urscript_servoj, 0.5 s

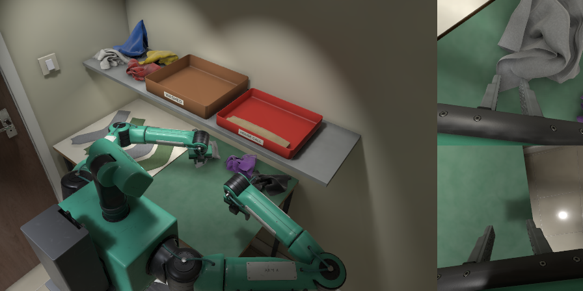R joints 91 56 -76 137 -94 97 -99, 437 -211 931, 26 1 -97, 0 -100 -1, 50. L joints 79 32 -82 95 -118 98 -74, 655 180 810, 23 25 -94, 71 -70 -1, 29. Torso joints 502. Base. Camera -263 -590 1960, 61 44 -66, 60 -80 3
servoj([1.5883, 0.9762, -1.3336, 2.3969, -1.6433, 1.6856, -1.7364]) # right
rq_move(140) # right
servoj([1.3748, 0.5629, -1.4387, 1.6601, -2.0630, 1.7165, -1.2992]) # left
rq_move(187) # left
set_torso([0.502])
set_base([0.000, 0.000, 0.0000])

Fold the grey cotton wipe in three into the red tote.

servoj([1.3761, 0.5081, -1.4295, 1.6164, -2.0693, 1.8164, -1.0468]) # left
rq_move(171) # left
set_base([0.000, 0.000, -0.0001])
